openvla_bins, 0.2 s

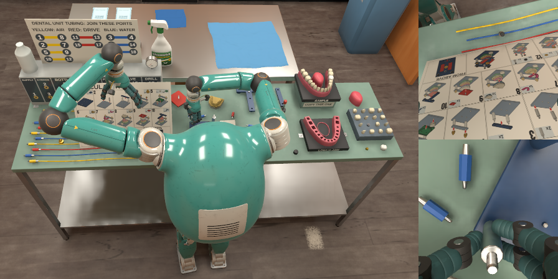R -79 -98 1727, -6 59 81, 52 71 -47, 7, tips 0 -12 145, 12 11 146, -12 12 146. L -348 -156 1432, -6 60 80, -98 -18 6, 126, tips 0 75 145, 12 -74 147, -12 -74 147. Base. Camera 1387, 6 -59 -81

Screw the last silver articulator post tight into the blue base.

129 128 128 122 177 196 0 128 128 128 128 128 128 128 128 128 128 128 128 128 128 128 255 128 128 128 128 128 128 128 128 128 128 128 128
